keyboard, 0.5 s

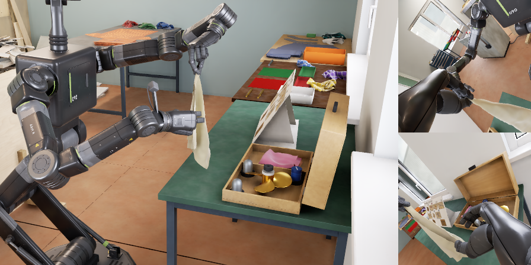R -28 476 1380, 9 30 95, 100 0 -10, 35, tips 15 22 125, 23 72 125, 6 72 125, -10 40 66, -21 39 60. L 2 354 1511, 1 96 -29, 79 18 59, 0, tips 15 -43 125, 26 -49 125, 8 -50 126, -10 -43 56, -22 -42 51. Base. Camera 1556, 1 36 93, 100 -2 0

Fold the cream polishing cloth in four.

R> x1 L> a3 k2 e9 l6
